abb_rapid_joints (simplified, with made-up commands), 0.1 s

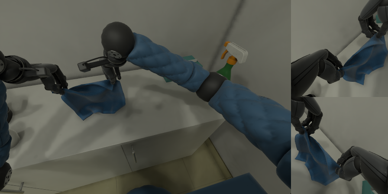R joints 79 10 -58 104 36 -101 54, 566 17 172, 2 0 -100, 96 26 2, 1, tips 18 41 121, 25 59 125, 6 59 125, -13 53 121. L joints 54 21 -19 122 28 -116 27, 555 197 174, 1 0 -100, -99 12 -1, 2, tips 18 -41 122, 25 -60 125, 6 -59 125, -13 -54 121. Torso joints 223. Camera 191 -19 489, 63 -16 -76, -24 -97 0
T_ROB_R: MoveAbsJ [78.8,9.9,-58.0,103.9,36.2,-101.3,53.8], v10, fine, tool0;
T_ROB_R: g_MoveTo 1.2;
T_ROB_R: Set_thumb [18.2,41.2,121.3];
T_ROB_R: Set_index [24.6,59.3,124.6];
T_ROB_R: Set_middle [5.6,58.5,124.6];
T_ROB_R: Set_ring [-13.1,52.7,121.2];
T_ROB_L: MoveAbsJ [54.5,20.8,-19.1,122.2,28.3,-115.8,26.9], v10, fine, tool0;
T_ROB_L: g_MoveTo 1.9;
T_ROB_L: Set_thumb [18.5,-41.2,121.7];
T_ROB_L: Set_index [24.7,-60.0,124.7];
T_ROB_L: Set_middle [5.6,-59.2,124.9];
T_ROB_L: Set_ring [-13.2,-53.6,121.1];
Set_torso [222.8];

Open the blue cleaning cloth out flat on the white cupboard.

T_ROB_R: MoveAbsJ [85.4,13.7,-62.5,112.4,44.5,-105.6,65.2], v400, fine, tool0;
T_ROB_R: g_MoveTo 0.0;
T_ROB_R: Set_thumb [19.4,54.5,116.0];
T_ROB_R: Set_index [23.6,48.0,120.3];
T_ROB_R: Set_middle [5.6,51.8,121.5];
T_ROB_R: Set_ring [-13.2,52.9,121.2];
T_ROB_L: MoveAbsJ [61.2,30.5,-27.0,128.5,42.5,-116.1,41.4], v400, fine, tool0;
T_ROB_L: g_MoveTo 0.0;
T_ROB_L: Set_thumb [19.3,-54.5,116.3];
T_ROB_L: Set_index [23.7,-47.5,120.0];
T_ROB_L: Set_middle [5.6,-53.7,122.3];
T_ROB_L: Set_ring [-13.3,-54.4,121.1];
